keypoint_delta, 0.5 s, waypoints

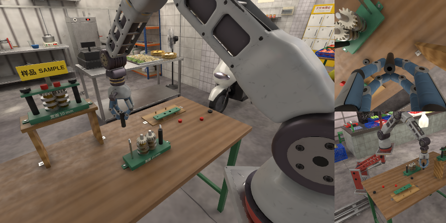R -207 376 650, 0 100 1, -100 0 5, 14, tips 19 -15 146, 18 15 146, -18 6 143, -18 -6 143. Base. Camera 516, -1 49 87, 100 2 0

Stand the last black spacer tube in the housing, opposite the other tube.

R508467439478500517522500481t500509496i500486495m500496498r500504498
